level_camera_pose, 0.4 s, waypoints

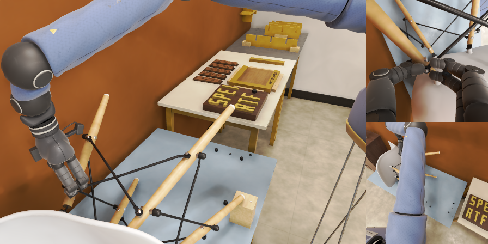R -294 535 563, 12 99 3, 71 -6 -70, 8, tips 0 -16 158, 15 14 160, -15 16 161. Base. Camera 889, 0 51 86, 100 0 0
R426634391512599503571494430008t500500500i500500500m500500500 B500500500

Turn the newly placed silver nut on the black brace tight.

R426634391511599503571494430000t500505500i500495500m500494499
